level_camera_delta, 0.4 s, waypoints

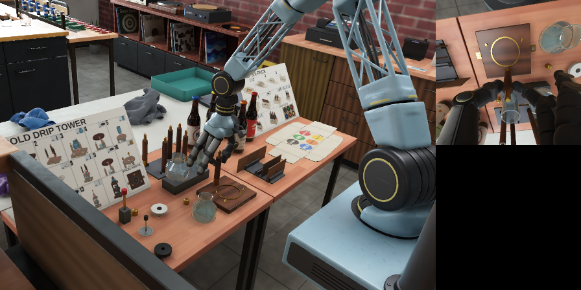R 68 645 1134, -1 100 0, -78 0 -62, 15, tips 0 -21 175, 30 99 175, 0 17 178, -30 99 175. Base. Camera 772, 5 46 89, 99 -10 0

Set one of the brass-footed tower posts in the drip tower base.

R500500500500509500502t500499500i500500500m500501500r500500500 B499500500
